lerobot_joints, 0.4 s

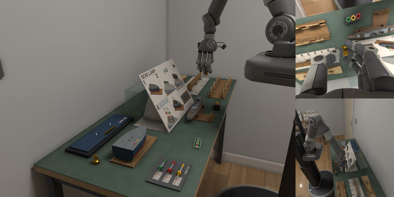R joints 18 24 -8 123 2 41 -135, 462 -168 1007, 1 7 -100, 1 100 7, 7, tips 0 -15 175, 30 6 176, 0 16 179, -30 6 176. Torso joints 868. Base. Camera -94 1114 1334, 58 -74 -35, -79 -61 -2
{"j1.pos": 17.6, "j2.pos": 24.3, "j3.pos": -8.3, "j4.pos": 122.9, "j5.pos": 1.8, "j6.pos": 40.5, "j7.pos": -134.9, "grip.pos": 5, "thumb_x.pos": 0.0, "thumb_y.pos": -14.8, "thumb_z.pos": 174.9, "index_x.pos": 30.3, "index_y.pos": 6.3, "index_z.pos": 175.6, "middle_x.pos": 0.0, "middle_y.pos": 15.5, "middle_z.pos": 178.9, "ring_x.pos": -30.3, "ring_y.pos": 6.3, "ring_z.pos": 175.6, "t1.pos": 868.1, "forward.pos": 0.0, "left.pos": 0.0, "turn_left.pos": 0.0}

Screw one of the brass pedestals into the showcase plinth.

{"j1.pos": 20.3, "j2.pos": 24.7, "j3.pos": -5.3, "j4.pos": 124.5, "j5.pos": 0.5, "j6.pos": 38.6, "j7.pos": -143.9, "grip.pos": 0, "thumb_x.pos": 0.0, "thumb_y.pos": -13.0, "thumb_z.pos": 174.3, "index_x.pos": 30.3, "index_y.pos": 8.5, "index_z.pos": 176.8, "middle_x.pos": 0.0, "middle_y.pos": 7.6, "middle_z.pos": 176.1, "ring_x.pos": -30.3, "ring_y.pos": 8.5, "ring_z.pos": 176.8, "t1.pos": 868.2, "forward.pos": 0.0, "left.pos": 0.0, "turn_left.pos": 0.0}
